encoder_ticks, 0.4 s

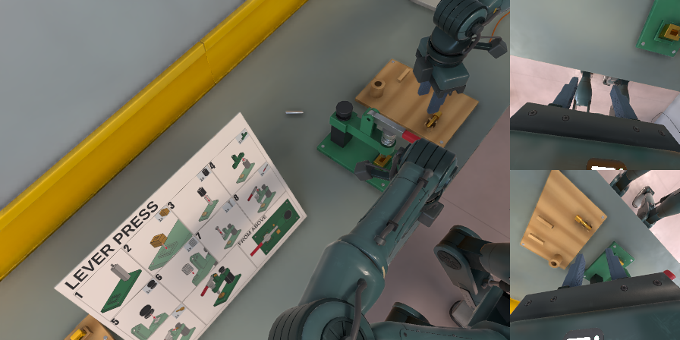R joints 111 41 -95 113 -72 91 20, 392 -137 145, 0 1 -100, -79 61 1, 39. L joints 129 37 -112 133 116 -73 86, 290 115 120, -1 0 -100, -1 -100 0, 60. Torso joints 278. Base. Camera 230 442 852, 41 -29 -87, -74 -66 -13
3309,2514,963,3339,1228,3086,2271,39,3513,2473,776,3566,3364,1220,3024,60,278,0,0,2048

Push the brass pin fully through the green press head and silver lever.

3266,2593,960,3387,1180,3080,2053,39,3514,2473,776,3566,3364,1220,3024,60,278,0,0,2048
